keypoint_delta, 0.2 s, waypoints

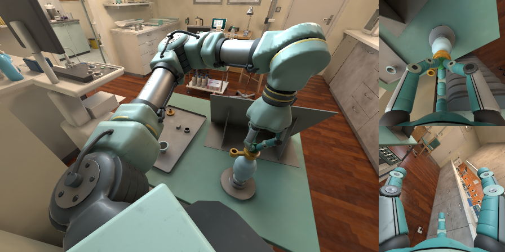R 529 313 -291, 41 7 91, 86 -37 -36, 142, tips 0 -82 147, 71 41 147, -71 41 147. L 185 316 268, 0 100 0, 90 0 -43, 8, tips 0 11 146, 11 -6 146, -10 -6 146. Base. Head 50 42. Camera 547, 0 67 74, 100 0 0

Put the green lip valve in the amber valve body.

R500500500 L500500500493501503507501497t500493497i490506495m510505495 B500500500 E500500
